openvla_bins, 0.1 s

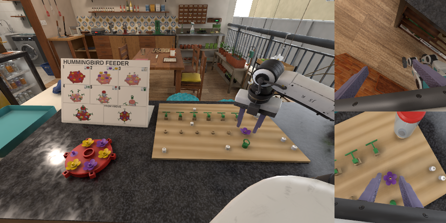R 330 62 595, 18 66 73, 79 34 -50, 51. L -494 209 -23, 0 83 56, 76 -36 53, 128. Base. Head -40 34. Camera 437, 0 -83 -56

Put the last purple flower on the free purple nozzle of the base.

127 131 130 128 128 128 101 128 128 128 128 128 128 255 128 128 128 128 128
